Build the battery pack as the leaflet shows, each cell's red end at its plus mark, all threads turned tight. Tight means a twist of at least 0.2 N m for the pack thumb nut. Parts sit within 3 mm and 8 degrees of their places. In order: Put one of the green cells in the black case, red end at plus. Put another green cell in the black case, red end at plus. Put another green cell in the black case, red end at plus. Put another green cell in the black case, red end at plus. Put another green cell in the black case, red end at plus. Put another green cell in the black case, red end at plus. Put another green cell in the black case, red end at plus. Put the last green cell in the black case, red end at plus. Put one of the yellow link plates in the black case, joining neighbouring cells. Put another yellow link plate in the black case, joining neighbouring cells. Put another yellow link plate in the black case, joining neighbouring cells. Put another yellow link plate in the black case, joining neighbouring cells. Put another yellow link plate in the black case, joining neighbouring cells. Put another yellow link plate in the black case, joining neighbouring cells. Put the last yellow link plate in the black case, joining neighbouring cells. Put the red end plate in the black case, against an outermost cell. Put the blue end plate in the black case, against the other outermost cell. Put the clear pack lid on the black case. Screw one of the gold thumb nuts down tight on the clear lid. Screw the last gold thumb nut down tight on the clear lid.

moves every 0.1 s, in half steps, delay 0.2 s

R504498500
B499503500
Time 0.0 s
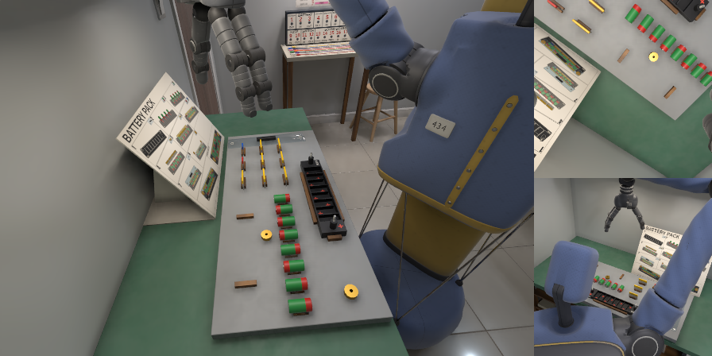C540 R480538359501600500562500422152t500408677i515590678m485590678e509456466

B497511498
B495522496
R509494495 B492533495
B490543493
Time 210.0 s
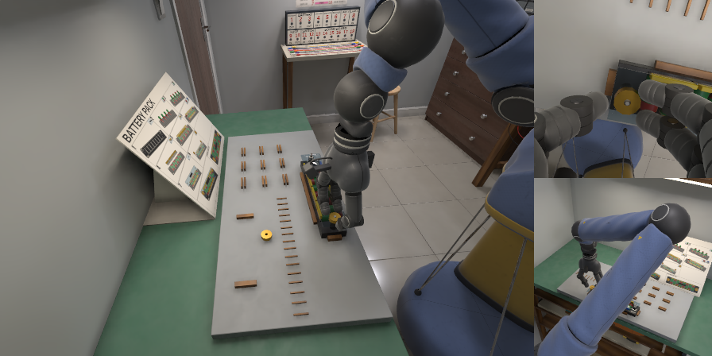C540 R533605344500600500460500592026t500475677i515523678m485524678e562472440

R504496502500408500500
R502496502500444500500
R502496500500480500500
hold
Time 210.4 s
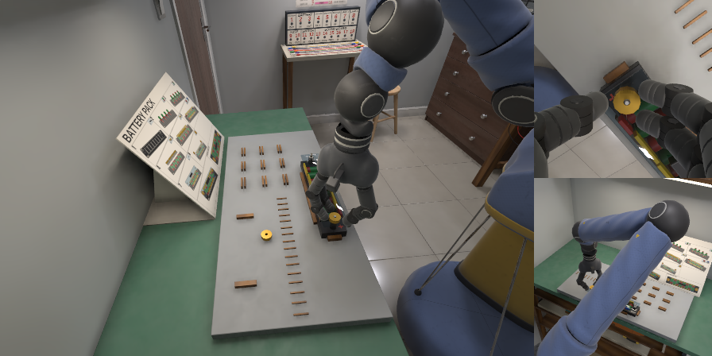C540 R534605344500600500415500553026t500475677i515523678m485524678e564470439

hold
Rt500504500i500495500m500495500
R504498498t500505500m500494500e487514507
Rt500505500i500494500m500494500e483522510
Rt500505500i500499500m500494500
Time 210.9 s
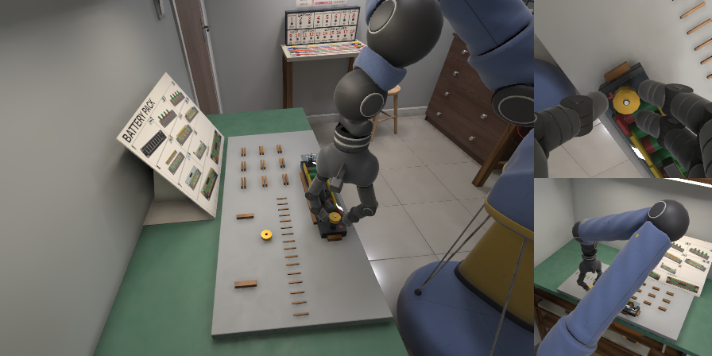C540 R534605344500600500414500551025t500475677i515523678m485523678e564470439

Rt500505500m500499499
Rt500505498i500494498m500496498
Rt500514494i500485495m500488495
Rt500519490i500480492m500482493
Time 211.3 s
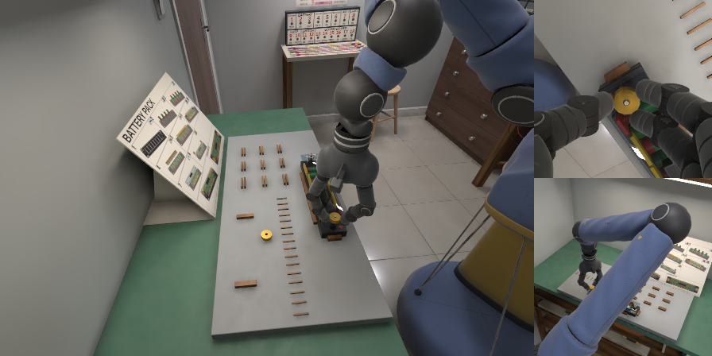C540 R534605344500600500414500551016t500481677i515521679m485518679e562472440

R502498498500506500500m500484494e489516507
R502498496500540502500t500520491i500479492m500487495e470542519
R502500496500576502500t500515494i500481493m500489496e468546519
R501502494500592500500t500510496i500484494
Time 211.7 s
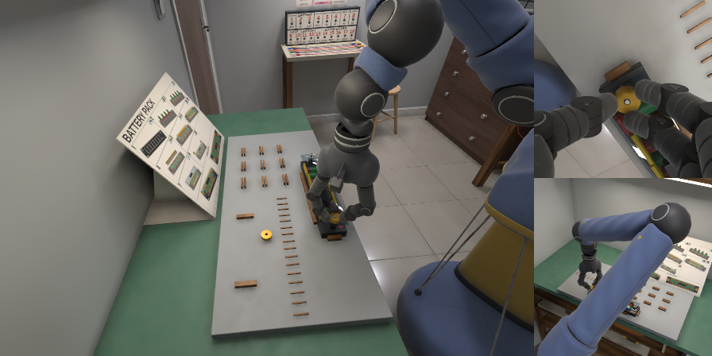C540 R534605345500600500415500553005t500487673i515519678m485511676e562472441

R501504494500596500500t500511495
R501504494500596500500t500512494i500484494m500490495e483522506
R498504496498598500500t500513494m500489495
R498504496498596500500t500513493i500483493m500488494
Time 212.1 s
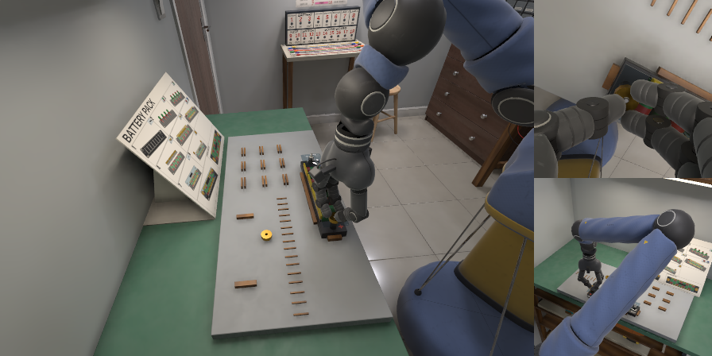C540 R534605344500600500462500592000t500491673i515516677m485509676e558478443

R498504498500596502500e485520505
R496504498500596502500t500515493i500482493m500487494
R496504498500596500500
R496504500500596500500t500516491i500480492m500486493e487522509
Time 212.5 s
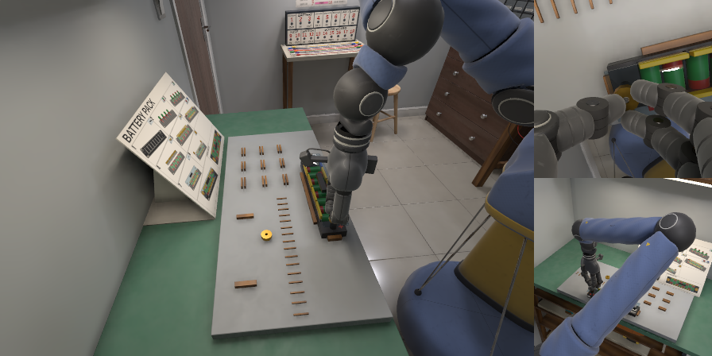C540 R533605344500600500540500592000t500491673i515516677m485509676e555482444

R498504502500596500500
R498504502500598502500t500517490i500479491m500485492
R500504504500598502500e489520511
R500504504500596500500
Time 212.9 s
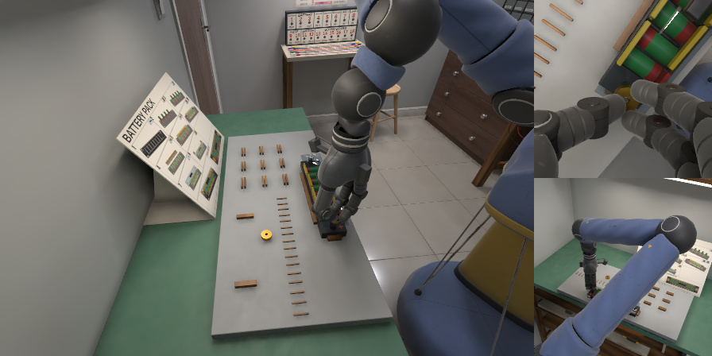C540 R532605344500600500586500551000t500491673i515516677m485509676e554484445

R500504504500596500500
R502504504500596500500e489522511
R504504504500596502500
R503504506500596502500
